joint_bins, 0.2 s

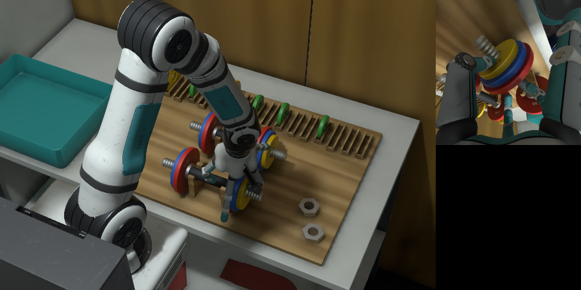R joints 17 22 134 39 23 -141, 456 -59 120, 17 20 -97, 1 98 20, 78, tips 0 -50 147, 111 -36 131, 27 37 146, -27 37 147, -112 -37 129. Torso joints 737. Base. Camera -482 -537 1354, 60 33 -73, 45 -89 -3

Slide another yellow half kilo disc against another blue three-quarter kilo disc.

129 128 128 128 128 127 101 128 129 127 128 128 128 128 128 128 128 128 128 128 128 128 128 128 128 128
